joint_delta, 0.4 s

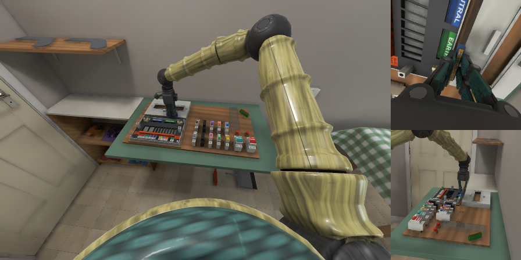R joints 117 14 47 84 -56 -62 -21, 829 -6 93, -1 -1 -100, 95 -30 0, 13. Torso joints 597. Base. Head -12 46. Camera 129 -17 627, 68 -14 -72, -21 -98 0

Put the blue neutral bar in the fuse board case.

R482417522446521495563487 T501 B500500500
